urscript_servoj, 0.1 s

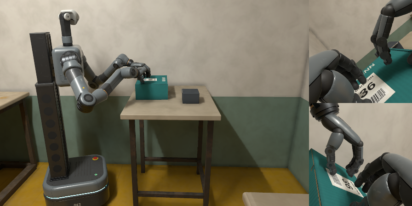R joints 11 48 -23 132 44 -34 8, 543 -67 943, 45 46 -76, 52 56 65, 27, tips 17 25 124, 25 69 125, 6 69 124, -15 69 121. L joints 20 22 -31 126 9 -65 25, 569 27 942, 43 -23 -87, -78 40 -49, 28, tips 18 -25 124, 26 -69 124, 6 -69 124, -15 -70 121. Torso joints 561. Base. Camera 209 -1752 1318, 22 92 -31, 97 -24 -1
servoj([0.1923, 0.8313, -0.4077, 2.3119, 0.7635, -0.5931, 0.1376]) # right
rq_move(183) # right
set_thumb([0.017, 0.025, 0.124]) # right
set_index([0.025, 0.069, 0.125]) # right
set_middle([0.006, 0.069, 0.124]) # right
set_ring([-0.015, 0.069, 0.121]) # right
servoj([0.3450, 0.3853, -0.5374, 2.2052, 0.1570, -1.1408, 0.4295]) # left
rq_move(181) # left
set_thumb([0.018, -0.025, 0.124]) # left
set_index([0.026, -0.069, 0.124]) # left
set_middle([0.006, -0.069, 0.124]) # left
set_ring([-0.015, -0.070, 0.121]) # left
set_torso([0.561])
set_base([0.000, 0.000, 0.0000])

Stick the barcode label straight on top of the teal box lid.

servoj([0.1913, 0.8290, -0.4158, 2.2991, 0.7685, -0.5859, 0.1298]) # right
rq_move(151) # right
set_thumb([0.017, 0.013, 0.125]) # right
set_index([0.025, 0.068, 0.125]) # right
servoj([0.3599, 0.3586, -0.5803, 2.1733, 0.1369, -1.1159, 0.4304]) # left
rq_move(144) # left
set_thumb([0.018, -0.011, 0.125]) # left
set_index([0.025, -0.069, 0.124]) # left
